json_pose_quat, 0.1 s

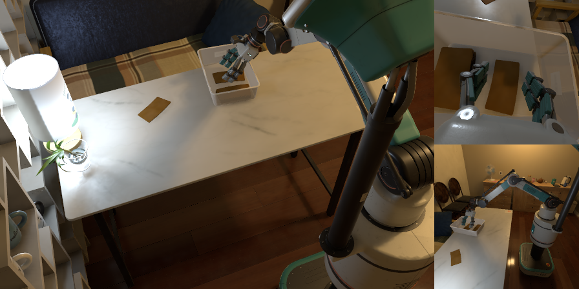R 846 183 790, 14 61 -78, 97 -23 -1, 83. Camera -417 652 1926, 61 -20 -77, -34 -94 -3
{"arm": {"position": [0.846, 0.183, 0.790], "rotation": [0.209, -0.739, -0.585, -0.259], "gripper": 0.083}}

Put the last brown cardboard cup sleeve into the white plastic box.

{"arm": {"position": [0.845, 0.201, 0.826], "rotation": [0.214, -0.734, -0.591, -0.259]}}
